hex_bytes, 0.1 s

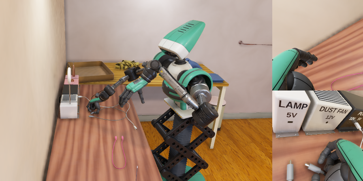R -244 892 1676, -9 98 -15, -83 0 55, 12, tips 17 28 106, 18 67 108, 6 43 74, -10 40 66, -22 39 60. L 18 574 1220, 0 100 0, 94 0 33, 96, tips 15 12 123, 21 -106 124, 4 -106 125, -12 -107 122, -28 -104 102. Base. Camera 893, 3 38 92, 100 -7 0

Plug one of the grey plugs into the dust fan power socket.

8017FF8198038057EEDF5800800800800800800800800800800800800800800800800800800800800800000800800800800800800800800800800800800800800800800800800
